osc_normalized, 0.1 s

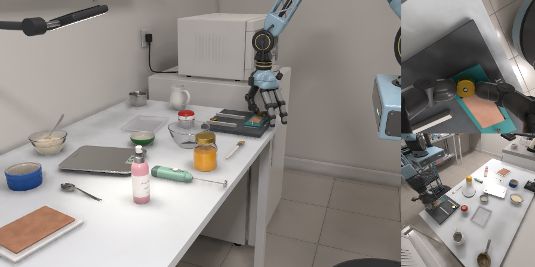R 543 -321 35, 1 0 -100, -81 59 0, 21, tips 0 -26 158, 30 95 176, 0 18 160, -30 95 176. Camera 264 1147 492, 32 -89 -34, -94 -34 0

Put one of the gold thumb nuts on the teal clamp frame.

[0.000, 0.000, 0.000, 0.000, 0.000, 0.000, 0.73, 0.000, -0.013, 0.007, 0.000, 0.000, 0.000, 0.000, 0.019, 0.006, 0.000, 0.000, 0.000]
